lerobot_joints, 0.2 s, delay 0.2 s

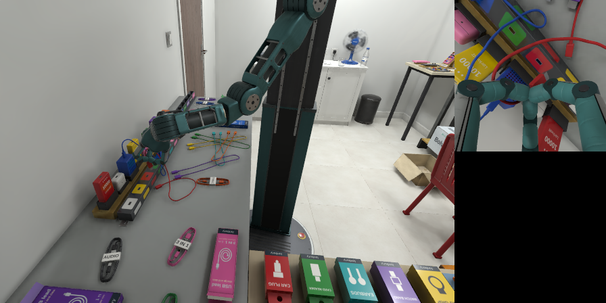R joints 40 33 57 -60 -95 -60, 371 -444 112, -6 -48 -87, 89 38 -27, 0, tips 0 -9 136, 5 3 135, -8 5 137. Torso joints 811. Base. Camera 958 8 580, -82 -23 -53, -28 96 1
{"j1.pos": 39.8, "j2.pos": 33.2, "j3.pos": 57.0, "j4.pos": -60.1, "j5.pos": -94.9, "j6.pos": -59.8, "grip.pos": 0, "thumb_x.pos": 0.0, "thumb_y.pos": -9.2, "thumb_z.pos": 136.4, "index_x.pos": 5.3, "index_y.pos": 3.1, "index_z.pos": 134.9, "middle_x.pos": -8.5, "middle_y.pos": 4.9, "middle_z.pos": 136.5, "t1.pos": 811.0, "forward.pos": 0.0, "left.pos": 0.0, "turn_left.pos": 0.0}

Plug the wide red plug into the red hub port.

{"j1.pos": 39.0, "j2.pos": 21.0, "j3.pos": 57.7, "j4.pos": -78.7, "j5.pos": -75.5, "j6.pos": -37.9, "grip.pos": 0, "thumb_x.pos": 0.0, "thumb_y.pos": 2.5, "thumb_z.pos": 127.4, "index_x.pos": -7.7, "index_y.pos": -3.9, "index_z.pos": 123.7, "middle_x.pos": 6.3, "middle_y.pos": -4.0, "middle_z.pos": 122.7, "t1.pos": 811.1, "forward.pos": 0.0, "left.pos": 0.0, "turn_left.pos": 0.0}
